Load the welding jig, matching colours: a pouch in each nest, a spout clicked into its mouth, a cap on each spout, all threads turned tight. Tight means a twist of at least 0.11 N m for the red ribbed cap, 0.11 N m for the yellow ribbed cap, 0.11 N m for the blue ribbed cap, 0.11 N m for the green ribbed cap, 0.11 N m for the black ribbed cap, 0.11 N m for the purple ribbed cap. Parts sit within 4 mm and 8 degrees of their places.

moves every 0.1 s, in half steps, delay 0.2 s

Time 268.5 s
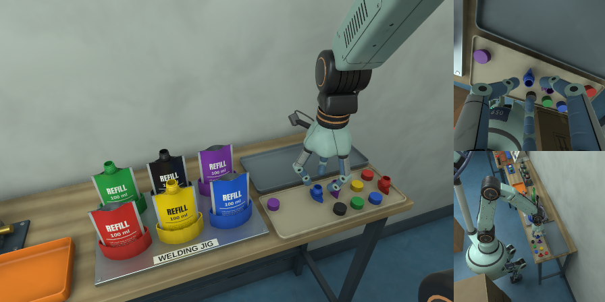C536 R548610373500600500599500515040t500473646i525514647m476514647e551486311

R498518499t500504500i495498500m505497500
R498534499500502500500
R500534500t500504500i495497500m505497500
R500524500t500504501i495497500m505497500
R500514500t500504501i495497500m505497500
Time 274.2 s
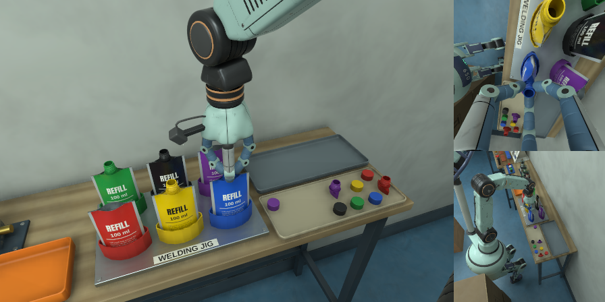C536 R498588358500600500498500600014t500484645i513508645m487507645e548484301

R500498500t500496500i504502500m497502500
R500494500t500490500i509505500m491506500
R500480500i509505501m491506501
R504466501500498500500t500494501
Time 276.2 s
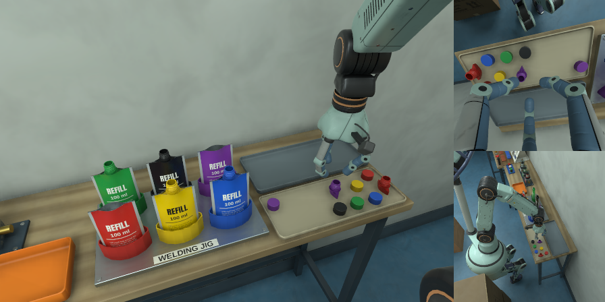C536 R556604375499600500407499536040t500472647i524514646m476514647e553485308

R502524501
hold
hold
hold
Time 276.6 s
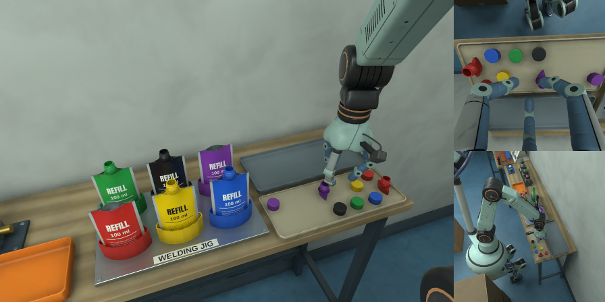C536 R559610376500600500403500526040t500472647i524514646m476514647e554487314

hold
R481498497500502500500
R461494496
R443492493500504500500
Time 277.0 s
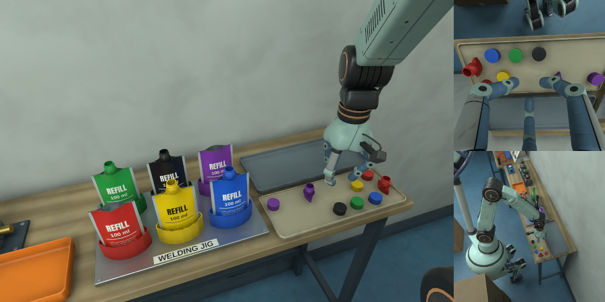C536 R559610376500600500403500526040t500472647i524514646m476514647e553487314

R436494492
R447502494502504501500
R466510497502504501500
R484508497
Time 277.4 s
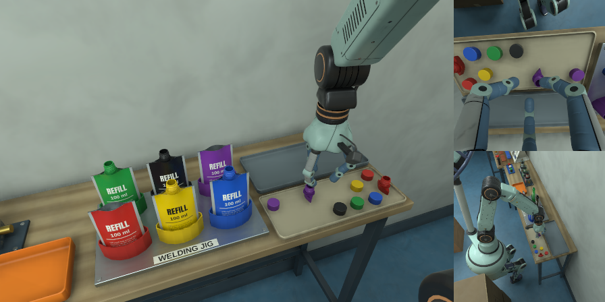C536 R548609375501600500404501528040t500472647i524514646m476514647e551487312

hold
R500500500499500502500
hold
hold
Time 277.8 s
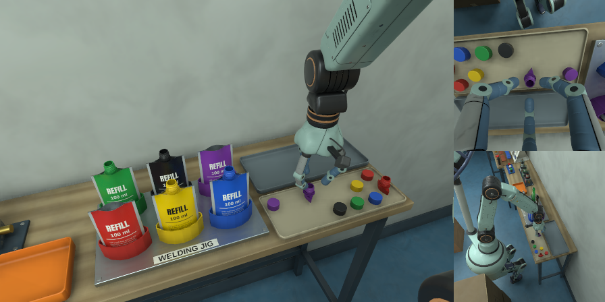C536 R544610374500600501405500530040t500472647i524514646m476514647e550487312

R498516499t500505500i496498500m505497500
R497532497
R498534499t500505500i496498500m505497500
R500524500t500505500i496497500m505497500
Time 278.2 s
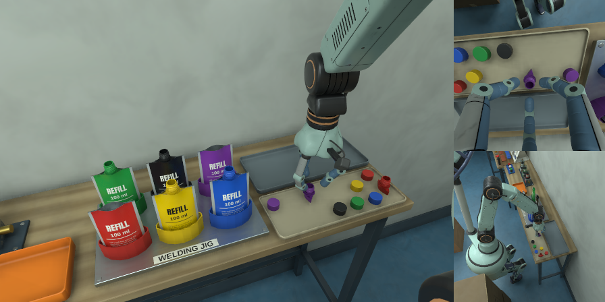C536 R544612374500600500405500530036t500474647i522513646m478513647e550487313

R500514500t500505500i496497500m505497500
Rt500505500i496497500m505497500
Rt500505500i496498500m505497500
Rt500505500i496498500m505497500
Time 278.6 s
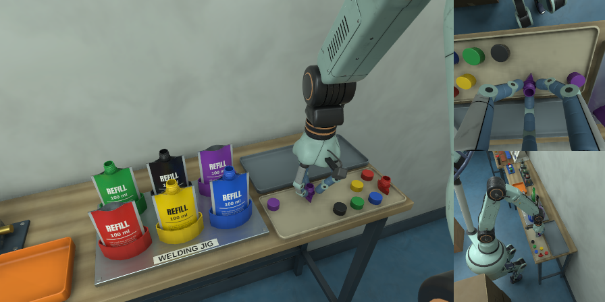C536 R543617374500600500405500530023t500481647i518510646m484510647e549489317

Rt500501500i498499500m501499499
Rt500511494i486492492m515491491
Rt500522486i473484480m528484478
Rt500530479i465480469m536479467
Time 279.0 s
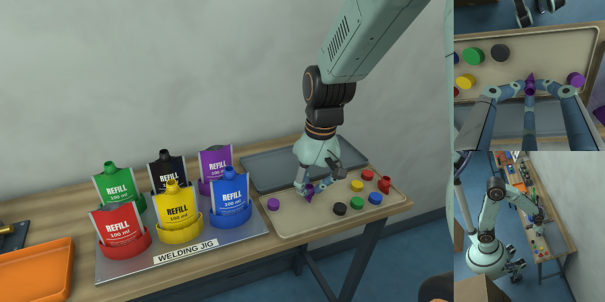C536 R543617374500600500405500530018t500483647i516509647m486508647e549489317

Rt500529481m535479469
Rt500523486i471483478m530482476
R500496500t500519489i475485483m526484481
R499480502
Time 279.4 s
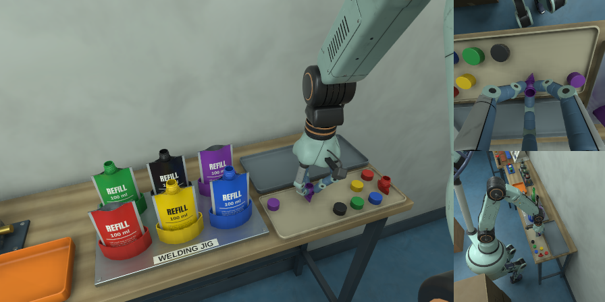C536 R543617374500600500405500530014t500486645i514508645m488508646e549489317

R494462500500502500500
R473450503500512500500
R449448506500526500500
R430444511500542500500
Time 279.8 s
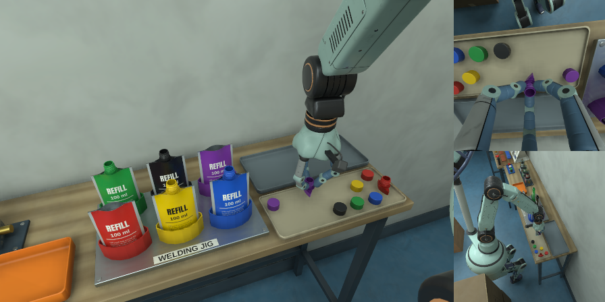C536 R542611374500600500405500532014t500485646i514508646m487507646e550488314

R420442513500556500500t500521488i473484481m528484479
R417442513500562500500t500524485i470482477m531482475
R417442513500562500500t500527483i467481473m534480471
R417442513499560502500t500528482i466480471m535480469
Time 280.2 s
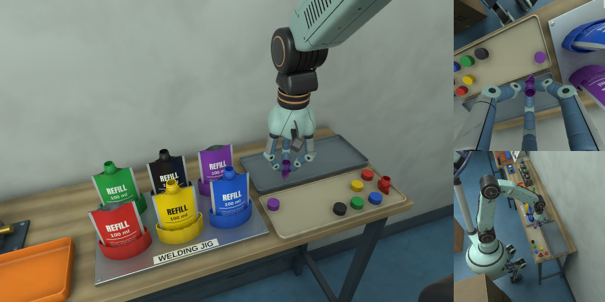C536 R529600376500600501417500557014t500485646i514508646m487507646e549486309

R417442513499560502500
R414444513500562500500
R416450512500560500500
R419462511500560503500
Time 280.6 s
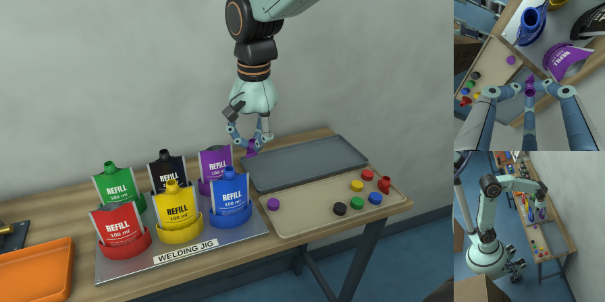C536 R511587379501600500451500587014t500486645i514508645m488508646e546487309

R427480511500558503500
R451502508500542500500
R476518503500522500500
R494514500t500525484i468481474m533481473
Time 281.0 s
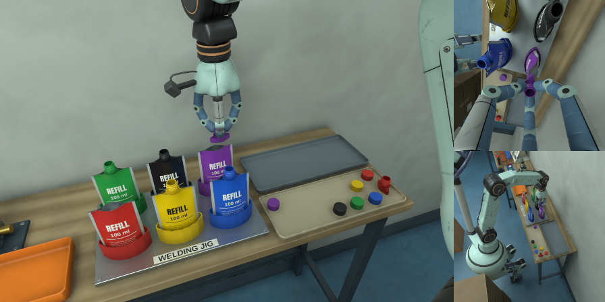C536 R494579381500600500494500600014t500486645i514508645m488508646e540490314

R500504500500502503500t500520489i474485482m527484481
Ri475485482m526485481
Rt500520489
hold
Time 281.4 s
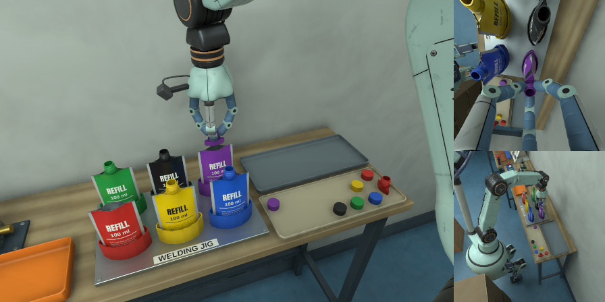C536 R491581381500600500504500600014t500486645i514508645m488508646e538491315

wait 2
R500500500500488500500
R500502500500480500500
R500508500500486500500
R500516500
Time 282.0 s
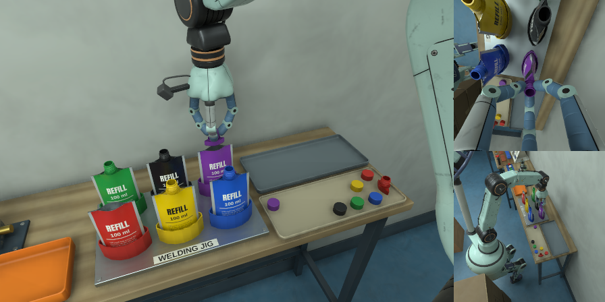C536 R491581381500600500503500600015t500485646i514508645m487508646e539491315

R500522500
R500524500
R500528500
R500534497
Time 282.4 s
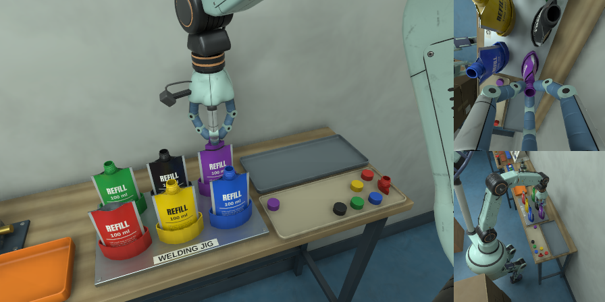C536 R491584381500600500495500600015t500485646i514508645m487508646e538491316

R498536499
R500544500t500523486i472484479m529483477
R500542500t500525484i469482476m532481474
R500538500t500527482i466480473m534480471
